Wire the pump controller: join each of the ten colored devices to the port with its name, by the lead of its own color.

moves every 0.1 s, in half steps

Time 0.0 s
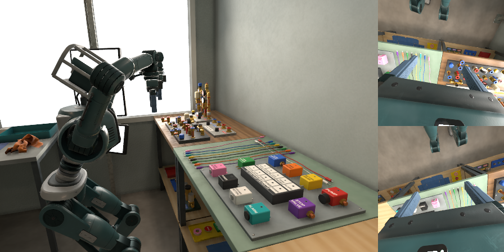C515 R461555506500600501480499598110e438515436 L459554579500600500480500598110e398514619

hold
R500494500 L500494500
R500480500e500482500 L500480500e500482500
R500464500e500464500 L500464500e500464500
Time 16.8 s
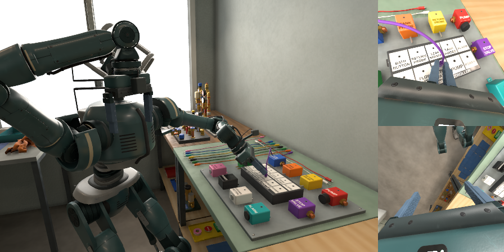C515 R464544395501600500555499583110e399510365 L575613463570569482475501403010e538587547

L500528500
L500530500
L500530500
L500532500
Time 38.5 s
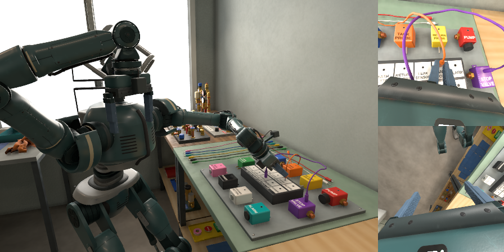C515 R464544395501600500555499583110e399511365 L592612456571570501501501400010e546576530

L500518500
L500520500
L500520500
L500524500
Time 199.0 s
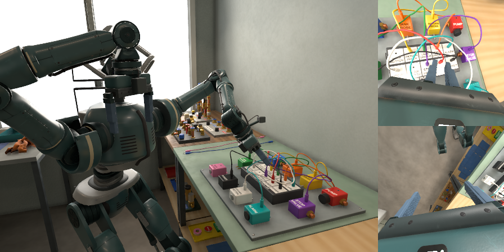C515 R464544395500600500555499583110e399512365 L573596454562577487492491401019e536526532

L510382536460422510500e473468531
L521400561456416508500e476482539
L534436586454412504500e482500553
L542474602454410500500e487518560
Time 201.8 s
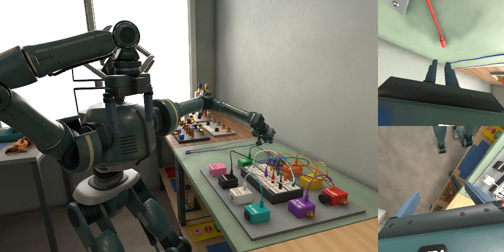C515 R464544395501600500555499583110e399512365 L610616559549569553427500569019e524558573

L500508496496488502504
L500516494492474504500e532466461
L500522494490462506500e545458442
L500522496488452507500e549462428
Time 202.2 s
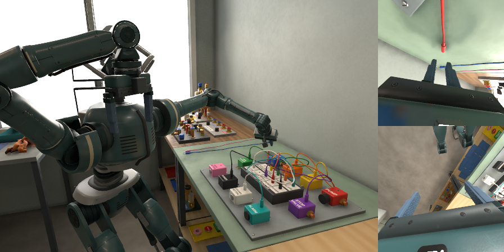C515 R464544395501600500555499583110e400512365 L610620558535574558414501551023e530553565

L498526496488448507500e549472420
L498528496490450506500e543486422
L498532496494468504500e533498439
L500532496498486502500
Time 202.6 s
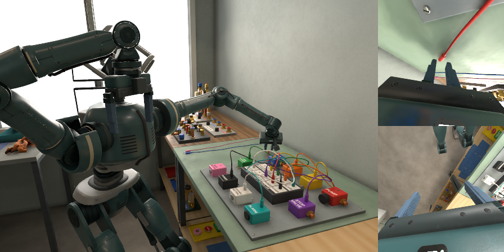C515 R465544395501600500555499583110e399512365 L610627557514578561403499523023e539549549

L500526500
L500518500e502502492
L500510500e500494492
Le500492492
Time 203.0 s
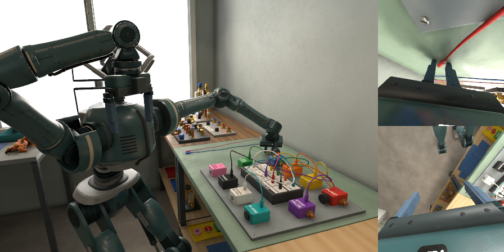C515 R464544395501600500555499583110e399512365 L610630557513578561402499522023e541550546

hold
hold
hold
L500502500500500500477
hold
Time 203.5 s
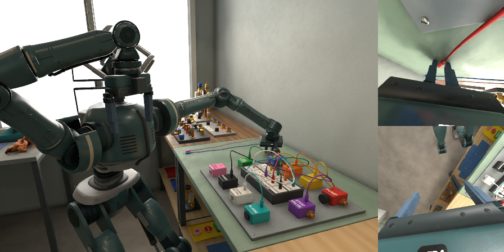C515 R464544395501600500555499583110e399512365 L610630557513579561402499522019e541550545

hold
hold
hold
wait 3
L498484502
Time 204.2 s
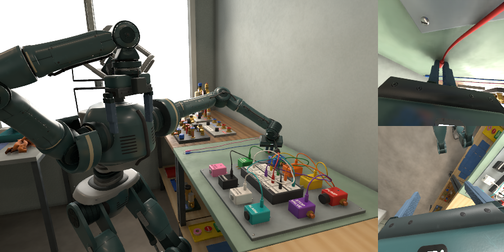C515 R464544395500600500555499583110e399512365 L610630557513579561402499522010e541550545

L498462502498504500500
L492436502492518502500
L486418497484536501500
L480422493480552501500e423510619
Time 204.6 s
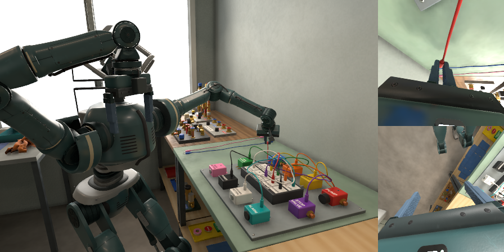C515 R464544395500600500555499583110e400512365 L608615557524583550409502541010e533543557

L479432487480562499500e417580627
L481436483480568495500e421632607
L479436483482570489500e433656565
L475436481485572485500e447648530
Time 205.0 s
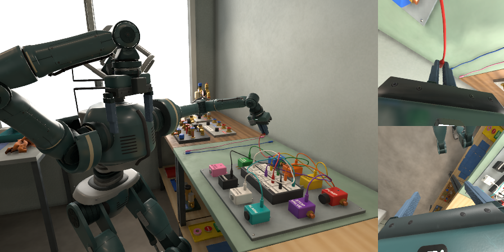C515 R464544395500600500555499583110e399512365 L603600553547586519442515580010e516568580

L467426481485578479500e454628508
L459414478487584471500
L457408478491576468500
L459416480495552474500
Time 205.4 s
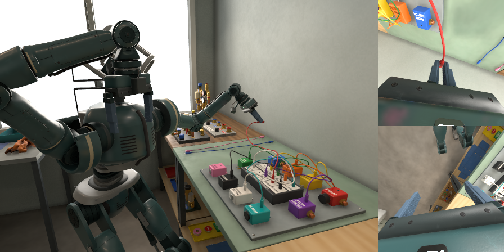C515 R464544395500600500555499583110e399512365 L594581549564574480498527596010e508591580

L467432483499530486500
L477452487500512494500
L488474493
L496490498
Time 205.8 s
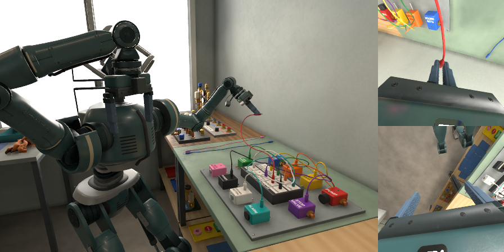C515 R464544395500600500555499583110e400512365 L590572546565572475507527596010e509591579

hold
hold
hold
hold
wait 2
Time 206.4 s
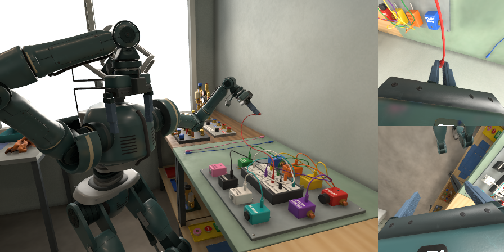C515 R464544395500600500555499583110e399512365 L589572546565572475507527596010e509590579

Le506508492
Le515518483
Le521524475
L500500498e523522473
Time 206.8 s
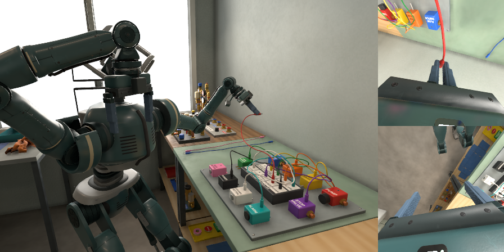C515 R464544395501600500555499583110e399512365 L589572546565572475507528596010e512594576

L500500498e523520473
L500502498500502500500e523520469
Le525518467
Le526518465
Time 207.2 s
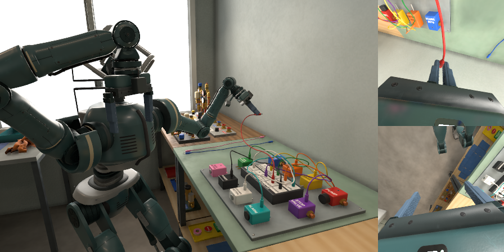C515 R464544395501600500555499583110e399512365 L589572546565571474508528596010e517598569

L500500498e528518461
Le528514461
L502500496e523510467
L507500486504504498500e509500488
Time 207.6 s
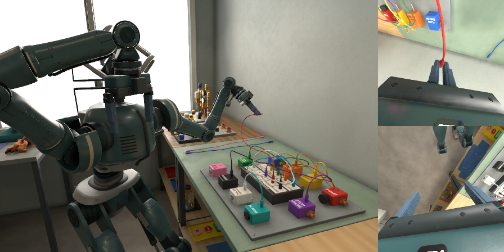C515 R464544395500600500555499583110e399512365 L590572546565571474507528596010e523602561

L511500470510512496500e493490516
L520498447520522491500e484472539
L529500421531532485500e486460543
L536500399541542480500e503444530
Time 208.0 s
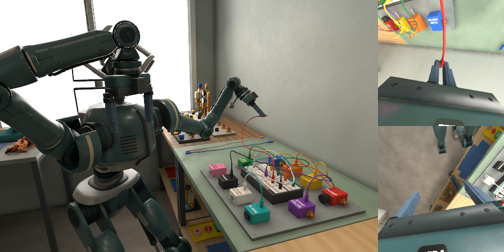C515 R464544395500600500555499583110e399512365 L594572535565572475524512596010e521596568

L541498386547552476500e511420528
L536500397547552478500e517420517
L530502413543548480500e535466477
L530500415543548478500e551512440
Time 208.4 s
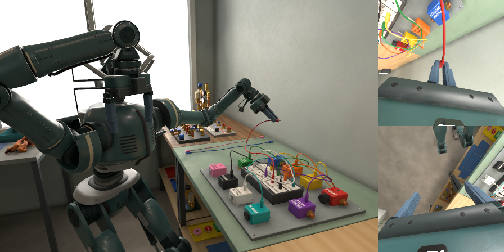C515 R464544395501600500555500583110e399512365 L602573513567570476556473579010e525582569

L534502403553554476500e557512424
L537502393561560473500e556502418
L537500393563562473500
L534504397565562473500
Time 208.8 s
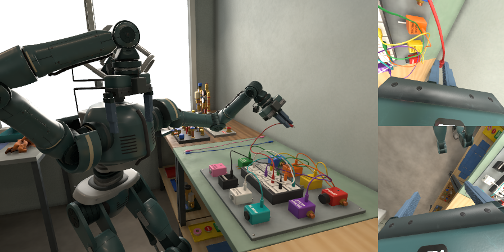C515 R464544395501600500555500583110e399511365 L609574494569568477571440537010e538583551

L534504399567562473500
L536504397567564473500
L538504400567564473500
L538506402567560473500
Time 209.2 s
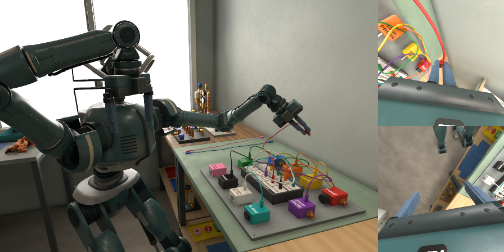C515 R464544395501600500555500583110e399511365 L618575469572566478555427460010e545579534

L538506398567560475500
L538510396567560475500
L540526400567558475500
L538550410565554477500
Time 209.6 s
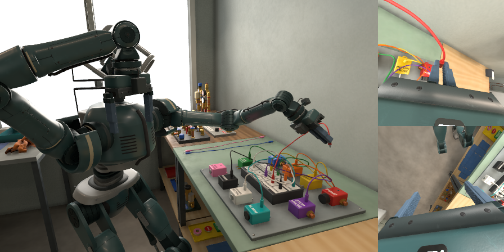C515 R464544395501600500555500583110e399511365 L627578446574564480513456411010e548572514

L531582433561550479500
L520606461553544482500
L511606486539532488500
L504592498524520493500
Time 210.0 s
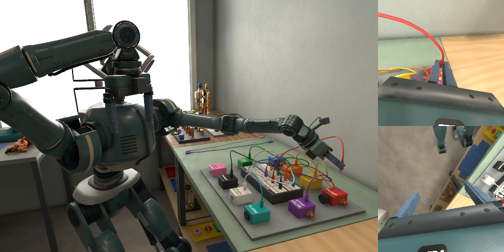C515 R465544395500600500555500583110e399512365 L631597436576562481479495402010e546576506

L502564504512510497500
L500542504
L500524502
L500512500
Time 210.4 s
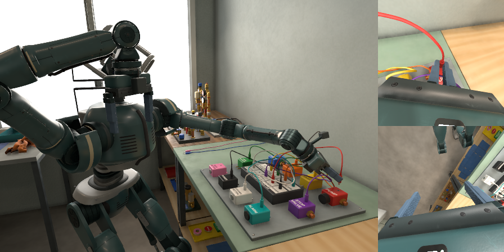C515 R464544395501600500555499583110e399512365 L631608436576562481475501403010e546581507

hold
hold
L500500500
L502506502
L502514502498500498500
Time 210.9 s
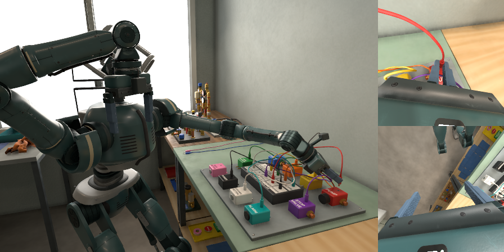C515 R464544395501600500555499583110e399512365 L632609436576562481475501403010e546581507

L502516502
L500516500
L500516500
L500516500
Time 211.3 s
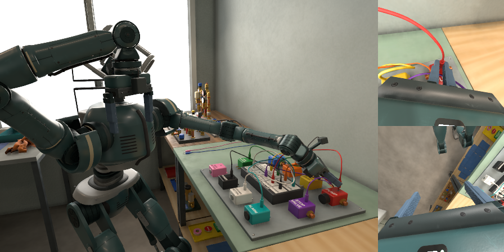C515 R464544395501600500555499583110e399512365 L632613437577561480475500403010e545583507

L500516500
L500516500
L500520500
L500524500
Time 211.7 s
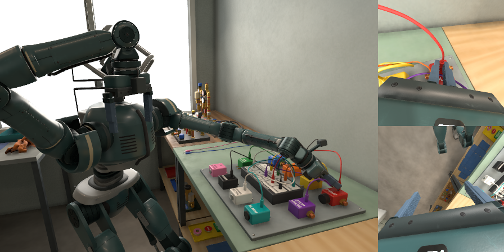C515 R464544395501600500555499583110e399511365 L632615437577560480475500403010e545584508

L500528500
L500532500
L500526500
hold
hold
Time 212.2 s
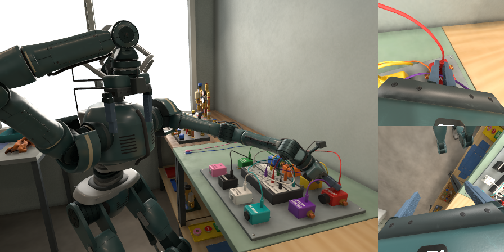C515 R464544395501600500555499583110e399512365 L632616436578559480475500403010e545585508

L500512500500500502500
L500500500500500500500
L500498500
hold
hold
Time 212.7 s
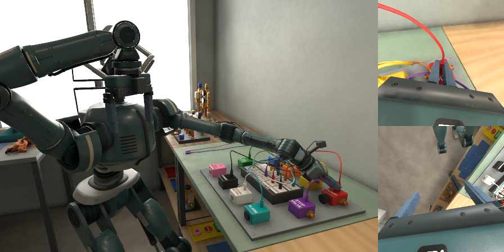C515 R464544395500600500555499583110e399512365 L632616436578559480475500403010e545585508

hold
L500496500
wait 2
L500494500498500500510
hold
L500496500500500498500
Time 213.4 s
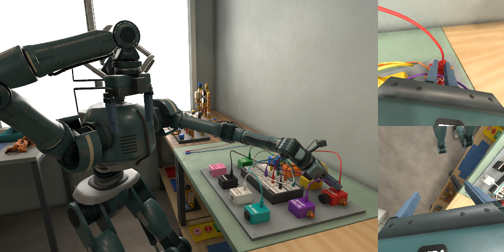C515 R464544395501600500555499583110e399511365 L632615436578559479475499403020e545584508

hold
L492498502
L478484503
L468458507500500502500
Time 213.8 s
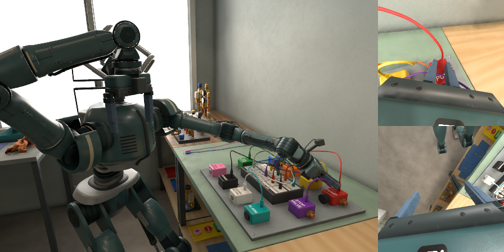C515 R464544395500600500555499583110e399512365 L629613437578559479475500403020e545584510

L464428508498500504500
L466398511496500508500
L472378511492500510500
L469372523488500511500
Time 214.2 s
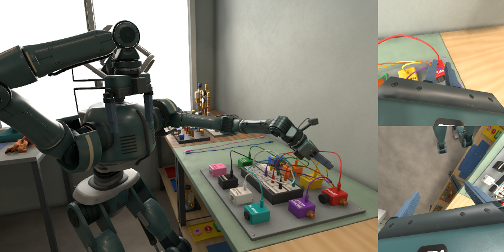C515 R464544395500600500555499583110e399512365 L622592439576561477475495403020e547577515

L454382542486500511500
L435414565484500511500
L416456587484500511500e488492606
L406490598487500513500
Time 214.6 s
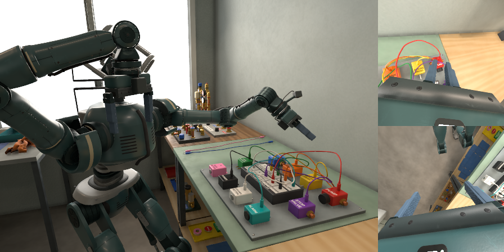C515 R464544395500600500555499583110e399512365 L608573452571564470476481405020e546572531

L402506602489500516500
L400512602489498520500
L397514604491498524500
L397514604497498528500
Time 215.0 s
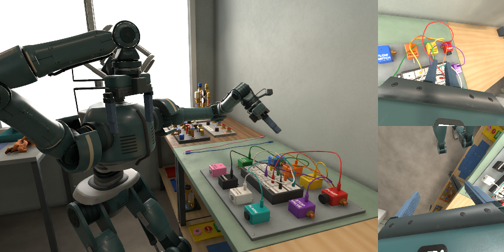C515 R464544395500600500555499583110e399512365 L589574472564569465479472406020e536571558

L395514606501498534500
L395514606502498538500
L393512606506496542500
L391512607510494548500e405458568
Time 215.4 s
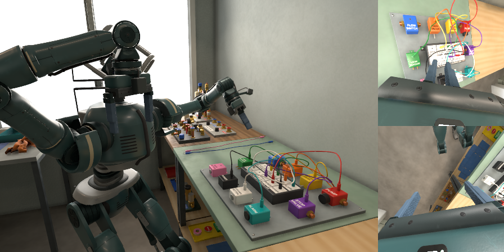C515 R464544395500600500555499583110e399512365 L566577495546582467488468406020e516562580

L391514607512492553500e408470554
L391518607514490557500
L393528608513490563500
L393540606513490565500
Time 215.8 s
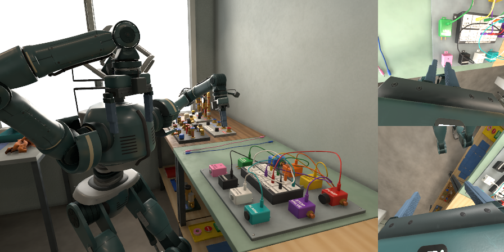C515 R464544395500600500555499583110e400512365 L539581521506597478509478403020e495555590

L396552602513490565500
L400562596509492562500
L404566594506492558500e416456500
L406568592504492552500e426458495
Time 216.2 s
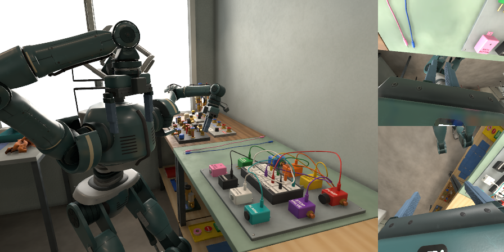C515 R464544395500600500555499583110e399512365 L516594543462591483522491403020e474547593

L408570588502494544500
L419570579503498532500
L435566563505498520500
L458556542
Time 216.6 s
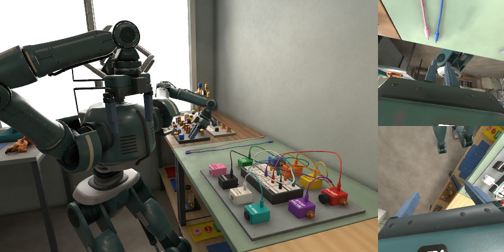C515 R464544395501600500555499583110e399512365 L498609559441579483527499404020e463543591

L479544523502500502500
L492532510
L498518504
L500508502
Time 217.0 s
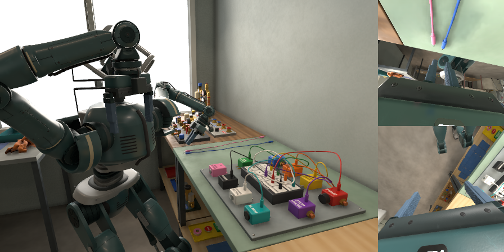C515 R464544395500600500555499583110e399512365 L495616562440578483527500404020e463544591

hold
hold
hold
hold
L502520500500502508500
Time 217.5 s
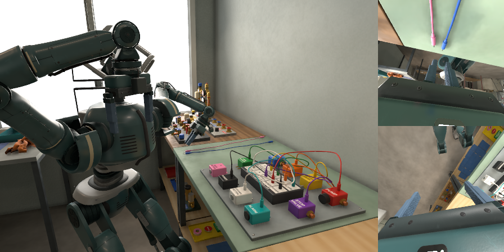C515 R464544395501600500555499583110e399512365 L495617562440578483527500404020e463544591

L504540498497502516500
L504550498495502516500
L502548500498502510500
L500536502
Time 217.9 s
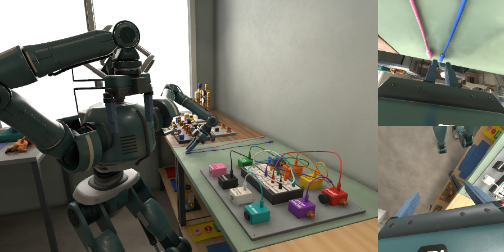C515 R464544395501600500555499583110e399512365 L496627562432571482525500403020e474547593

L502524500
L502514500500500500500
L500506500
hold
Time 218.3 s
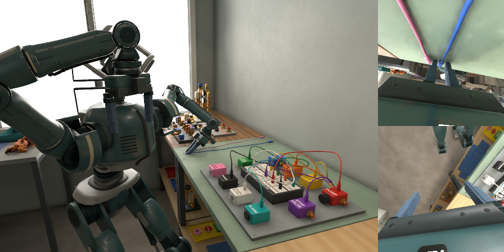C515 R464544395501600500555499583110e399512365 L496630562431571482525500403020e476548593

hold
L500500500500500500480
hold
hold
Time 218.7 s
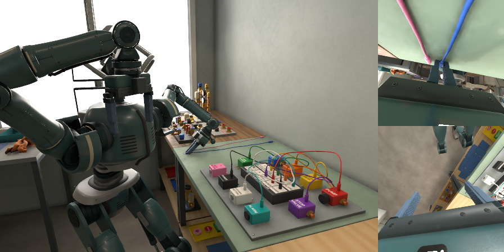C515 R464544395501600500555499583110e399512365 L496630562432571482525500403010e476548593

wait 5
L500502500
hold
hold
L508490490
L517474479500500498500
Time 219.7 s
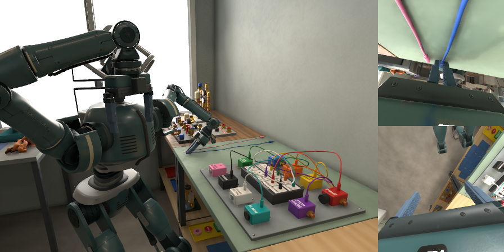C515 R464544395500600500555499583110e399512365 L497628561432571483525500403010e476548593

L530452463498500492500e492506502
L540432452495500486500
L551414438491502476500
L557406430489504466500
